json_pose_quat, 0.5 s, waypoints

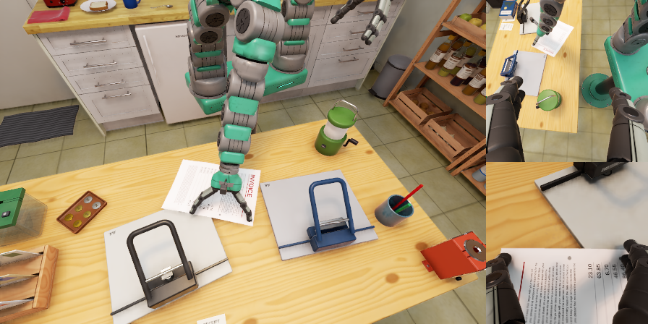R 614 -424 816, 47 -44 -77, -58 -81 11, 126, tips 0 -91 135, 12 88 138, -12 88 137. L 440 80 1211, -2 -58 -81, -98 17 -9, 126, tips 0 75 145, 12 -74 147, -12 -74 147. Camera 884 -510 1487, -51 30 -81, 47 88 3
{"right": {"position": [0.614, -0.424, 0.816], "rotation": [0.151, 0.900, -0.268, 0.307], "gripper": 0.126, "thumb": [0.000, -0.091, 0.135], "index": [0.012, 0.088, 0.138], "middle": [-0.012, 0.088, 0.137]}, "left": {"position": [0.440, 0.080, 1.211], "rotation": [0.202, 0.601, -0.739, 0.228], "gripper": 0.126, "thumb": [0.000, 0.075, 0.145], "index": [0.012, -0.074, 0.147], "middle": [-0.012, -0.074, 0.147]}}

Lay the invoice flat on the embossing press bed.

{"right": {"position": [0.648, -0.461, 0.814], "rotation": [0.108, 0.929, -0.137, 0.326], "thumb": [0.000, -0.088, 0.137], "middle": [-0.012, 0.088, 0.138]}, "left": {"position": [0.440, 0.079, 1.211]}}
